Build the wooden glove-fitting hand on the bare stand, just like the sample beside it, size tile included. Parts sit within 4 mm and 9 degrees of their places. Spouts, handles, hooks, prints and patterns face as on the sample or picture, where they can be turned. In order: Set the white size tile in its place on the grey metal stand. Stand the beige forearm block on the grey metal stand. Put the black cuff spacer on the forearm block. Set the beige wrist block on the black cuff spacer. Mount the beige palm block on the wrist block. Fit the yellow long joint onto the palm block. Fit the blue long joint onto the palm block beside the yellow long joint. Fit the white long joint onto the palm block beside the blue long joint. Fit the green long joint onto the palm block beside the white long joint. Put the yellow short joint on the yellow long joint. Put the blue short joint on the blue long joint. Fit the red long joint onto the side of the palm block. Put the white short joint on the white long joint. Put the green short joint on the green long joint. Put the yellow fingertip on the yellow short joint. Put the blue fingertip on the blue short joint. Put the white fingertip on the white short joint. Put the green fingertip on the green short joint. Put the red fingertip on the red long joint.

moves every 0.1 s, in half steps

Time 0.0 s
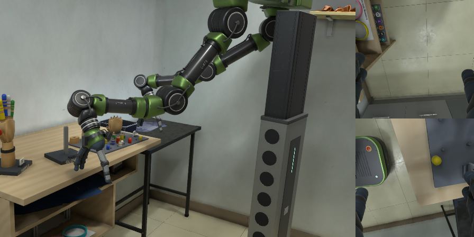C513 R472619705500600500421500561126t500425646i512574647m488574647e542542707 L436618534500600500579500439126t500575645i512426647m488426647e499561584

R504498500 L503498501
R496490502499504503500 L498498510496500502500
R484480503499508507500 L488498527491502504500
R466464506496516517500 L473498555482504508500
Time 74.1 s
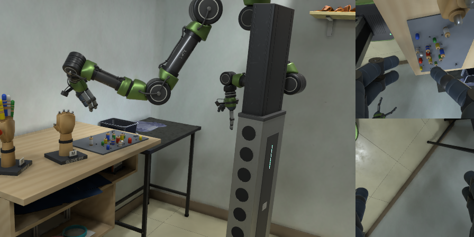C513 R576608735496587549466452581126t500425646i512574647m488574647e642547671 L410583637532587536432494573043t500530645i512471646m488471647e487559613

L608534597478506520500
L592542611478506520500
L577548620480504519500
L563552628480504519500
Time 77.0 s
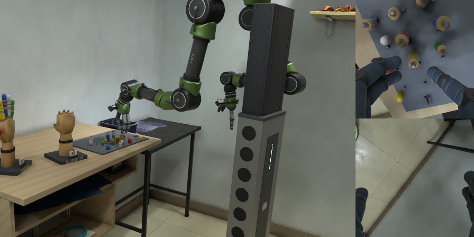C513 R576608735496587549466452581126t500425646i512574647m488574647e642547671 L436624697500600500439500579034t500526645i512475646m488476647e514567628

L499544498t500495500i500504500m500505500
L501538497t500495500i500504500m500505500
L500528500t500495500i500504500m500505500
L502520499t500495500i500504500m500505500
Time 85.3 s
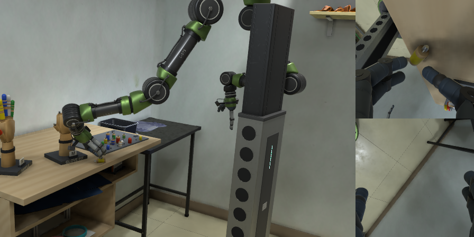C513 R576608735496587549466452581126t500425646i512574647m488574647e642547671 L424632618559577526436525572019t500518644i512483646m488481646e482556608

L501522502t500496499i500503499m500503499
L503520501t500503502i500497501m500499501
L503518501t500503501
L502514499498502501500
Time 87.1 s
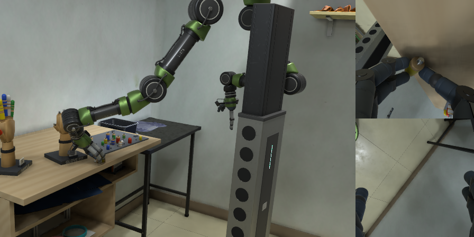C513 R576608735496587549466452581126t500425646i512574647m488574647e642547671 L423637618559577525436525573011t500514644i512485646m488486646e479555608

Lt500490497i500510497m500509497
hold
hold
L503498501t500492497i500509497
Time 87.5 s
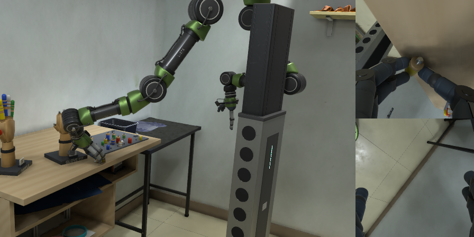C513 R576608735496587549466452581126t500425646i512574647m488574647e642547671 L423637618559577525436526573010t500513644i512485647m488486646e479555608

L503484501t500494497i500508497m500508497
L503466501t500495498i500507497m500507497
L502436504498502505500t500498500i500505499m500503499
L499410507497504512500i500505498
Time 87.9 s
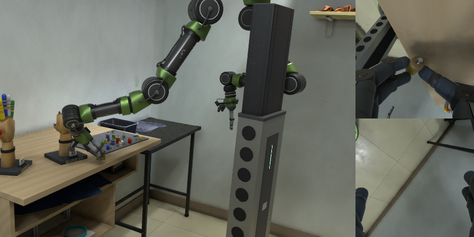C513 R576608735496587549466452581126t500425646i512574647m488574647e642547671 L423631618558577524436525573010t500514645i512485647m488488646e481556609

L494396516496508526500t500497499
L489396526495510535500t500496499i500506498
L483404537495512544500
L478414546493514546500
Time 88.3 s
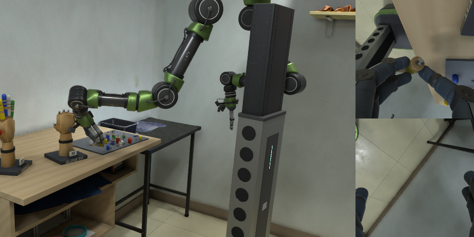C513 R576608735496587549466452581126t500425646i512574647m488574647e642547671 L421618621547586520436517575010t500514645i512485647m488489646e491561612

L471428556492514549500t500497499i500505498m500500501
L466440564492514549500t500498500i500504499m500499501
L462452570492514549500t500499500
L457462573492514549500i500503499m500499500
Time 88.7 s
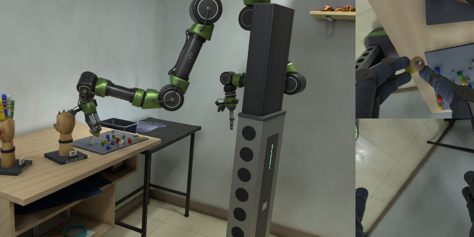C513 R576608735496587549466452581126t500425646i512574647m488574647e642547671 L415608631522597513440503580011t500514646i512485647m488489646e498564616

L456472575493514551500t500499499m500498500
L454480576493514551500t500500499m500499500
L455486578493514551500i500502499
L453490579493514551500t500499500
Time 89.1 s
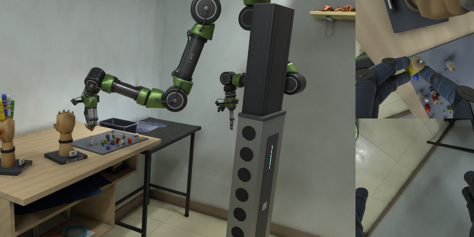C513 R576608735496587549466452581126t500425646i512574647m488574647e642547671 L407605643496600508447491584012t500515645i512485647m488487646e503565619

L455498578492514549500t500496499i500504499m500502499
L453502579493514551500t500494498i500505498m500504499
L455506578493514551500i500506498
L455512578493514551500m500502499
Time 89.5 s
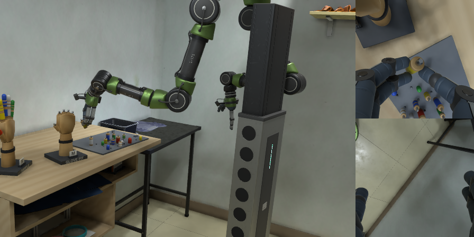C513 R576608735496587549466452581126t500425646i512574647m488574647e642547671 L399605655471596506457482588009t500514645i512485647m488490646e506566621

L456516575493514551500t500497499i500505498
L455524573493514551500t500498500i500504499m500499501
L457532573493514551500
L460542569493514551500
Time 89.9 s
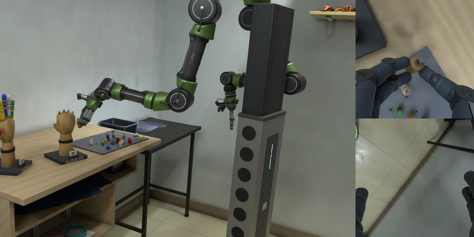C513 R576608735496587549466452581126t500425646i512574647m488574647e642547671 L391609666448585505469476592010t500514645i512485647m488489646e508566623

L464554563492514549500t500499500i500504499
L469564554494514548500i500503499
L475582543495512544500m500499500
L482594529496510536500t500499500
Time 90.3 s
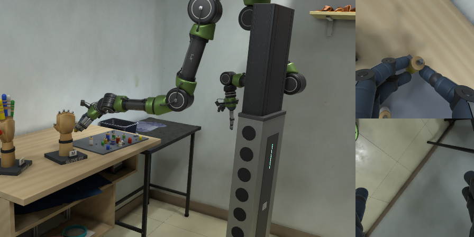C513 R576608735496587549466452581126t500425646i512574647m488574647e642547671 L385619675429570508483473595011t500515646i512485647m488489646e508566625

L489592515495506524500i500502499
L497578503t500499499
L499550498t500499499
L501526497499500503500m500499500
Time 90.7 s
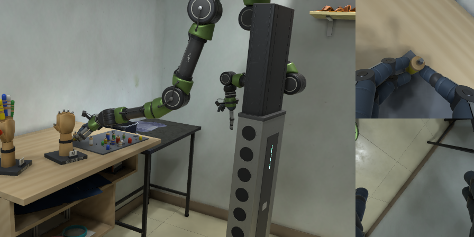C513 R576608735496587549466452581126t500425646i512574647m488574647e642547671 L384630677424565508487473595012t500515646i512485647m488488647e503565627

hold
L502500499
Lm500501499
Lt500498499i500503499
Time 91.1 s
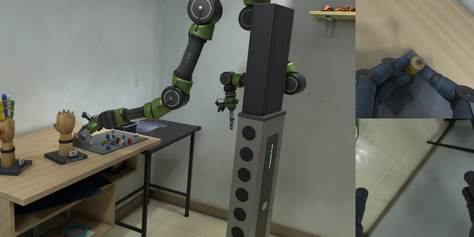C513 R576608735496587549466452581126t500425646i512574647m488574647e642547671 L384631676424564507487473595012t500515645i512485647m488488646e503565627

hold
Lt500497499i500504499m500501500
L503498501
hold
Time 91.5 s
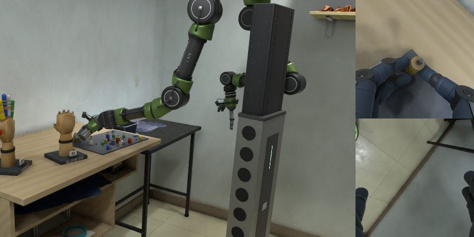C513 R576608735496587549466452581126t500425646i512574647m488574647e642547671 L384631676424564507487473595010t500514645i512485647m488489646e503565627

hold
L503502501
L500508500
L500510500
L500510500
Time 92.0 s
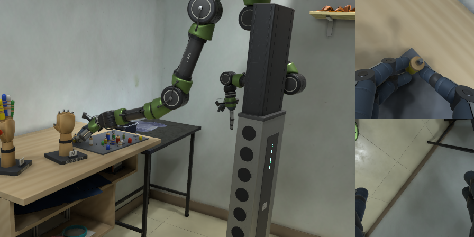C513 R576608735496587549466452581126t500425646i512574647m488574647e642547671 L384632677424564507487473595010t500514645i512485647m488489646e502565628

L502506499
Lt500498500
hold
hold
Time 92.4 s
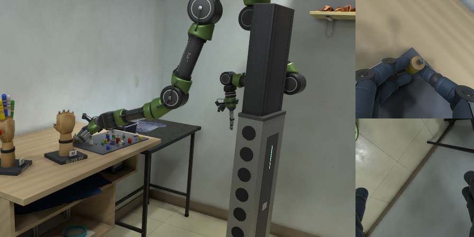C513 R576608735496587549466452581126t500425646i512574647m488574647e642547671 L384633677424564507487473595010t500515646i512485647m488489646e502565628

Lt500499499i500503499m500499500
Li500502499
hold
Lt500499500i500501500m500501500
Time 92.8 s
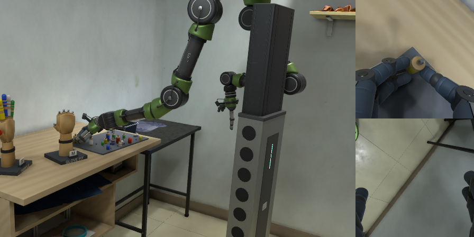C513 R576608735496587549466452581126t500425646i512574647m488574647e642547671 L384633677424564507487473595011t500515645i512486647m488488646e502565628

Lt500500501i500499500m500499500
Lt500502500i500498500m500498500
Lt500504500i500496500m500496500
Lt500505500i500495500m500495500
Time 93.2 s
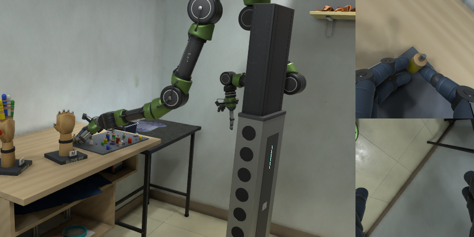C513 R576608735496587549466452581126t500425646i512574647m488574647e642547671 L384633677424564507487473595014t500516646i512484647m488487646e502565628

Lt500512500i500488500m500487501
Lt500511500m500487501
Lm500487501
Lm500488501
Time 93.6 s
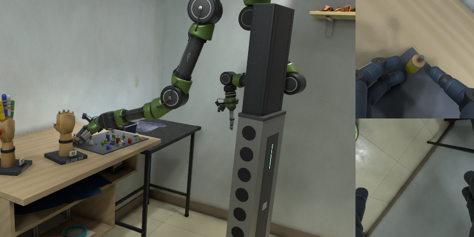C513 R576608735496587549466452581126t500425646i512574647m488574647e642547671 L384633677424564507487473595036t500529646i512473647m488478646e502565628

Lm500489501
Lm500489501
Lm500490501
Lm500490502
Lm500490502
hold
L503500497m500490502
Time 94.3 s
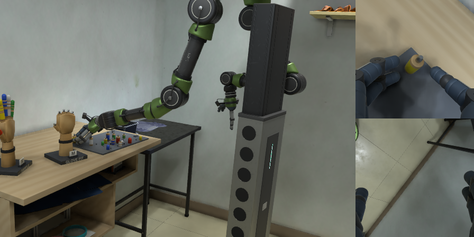C513 R576608735496587549466452581126t500425646i512574647m488574647e642547671 L384632677424564507487473595041t500530646i512472647m488473646e502565628

L507486497
L511472495m500490502
L514458496
L514450496m500501500
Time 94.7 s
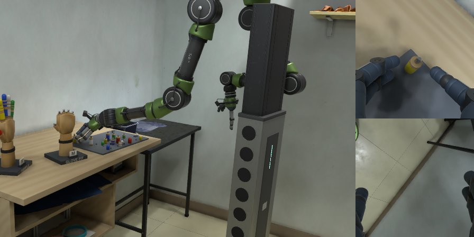C513 R576608735496587549466452581126t500425646i512574647m488574647e642547671 L385629677424564507487473595045t500530646i512472647m488463648e505565627

L512462497m500507499
L508474499m500508499
hold
hold
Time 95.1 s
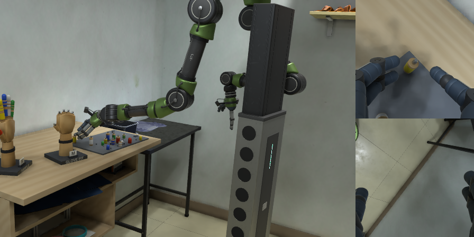C513 R576608735496587549466452581126t500425646i512574647m488574647e642547671 L387625676424564507487473595041t500530646i512472647m488471647e508566626

hold
hold
L500498500502498495500t500501500i500499500m500499500
L498496501501496487500
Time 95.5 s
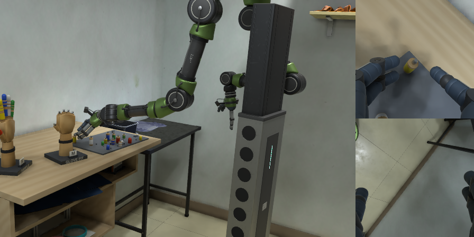C513 R576608735496587549466452581126t500425646i512574647m488574647e642547671 L387625677425565507486473595042t500530646i512471647m488471647e508566626

L494492502503494477500
L492490501502490469500
L491490499502488462500
L491488499503486460500
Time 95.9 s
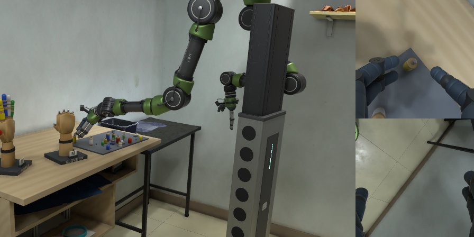C513 R576608735496587549466452581126t500425646i512574647m488574647e642547671 L385624677435576505478475594043t500531646i512471647m488470647e504565627

L490488498502486458500
L491488499502486458500
L491488499502486458500
L491488499503486460500
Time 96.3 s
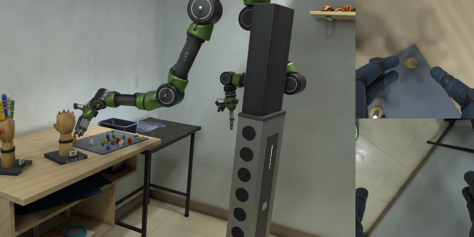C513 R576608735496587549466452581126t500425646i512574647m488574647e642547671 L384623677451587502468479592043t500531646i512471647m488470647e497563629

L491488499503486460500
L489490500502486458500
L489488500502486458500
L488488498502486458500
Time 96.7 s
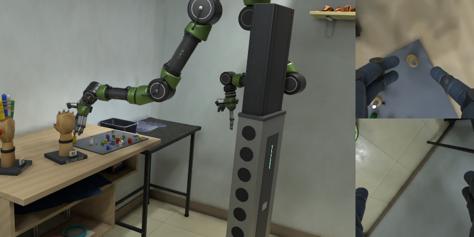C513 R576608735496587549466452581126t500425646i512574647m488574647e642547671 L383622677473596500456488589043t500531646i512471647m488470647e487559632

L490488498503486460500
L491490499503486460500
L493490499500488465500
L494492500501490471500
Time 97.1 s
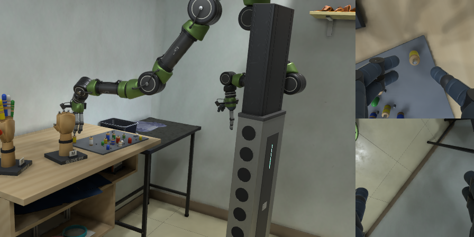C513 R576608735496587549466452581126t500425646i512574647m488574647e642547671 L382621677494600500448497585043t500531646i512471647m488470647e476552635

L497492499501494482500
hold
L502496499
hold
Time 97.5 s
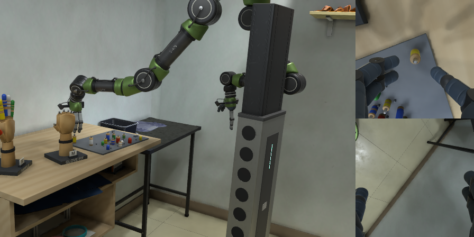C513 R576608735496587549466452581126t500425646i512574647m488574647e642547671 L381620677500600500446500584043t500531646i512471647m488470647e472549636

hold
hold
L498510501t500495500i500505500m500505500
L496522502
L494536502t500495500i500505500m500505500
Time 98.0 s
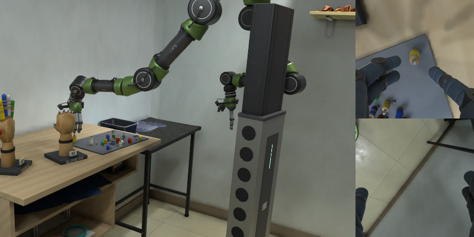C513 R576608735496587549466452581126t500425646i512574647m488574647e642547671 L381621677500600500447500584036t500527646i512474647m488474647e471548636

L496542502t500495500i500505500m500505500
L500542500t500495500i500505500m500505500
L500536500500500500500t500495500i500505500m500505500
L502528499t500495500i500505500m500505500
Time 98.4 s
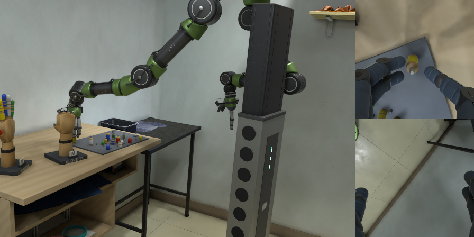C513 R576608735496587549466452581126t500425646i512574647m488574647e642547671 L380628677500600500447500585025t500521646i512480647m488479647e468546637

L502520499t500495500i500505500m500505500
Lt500495500i500505500m500505500
Lt500495500i500505500m500505500
Lt500495500i500506500m500505500
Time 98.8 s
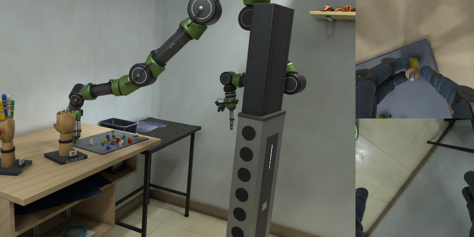C513 R576608735496587549466452581126t500425646i512574647m488574647e642547671 L380630677500600500446500584013t500515646i512485647m488485647e467544637

Lt500495500i500506500m500505500
Lt500499499i500501499m500501499
L503496501t500494497i500504498m500505498
L503484501t500489494i500508496m500509496
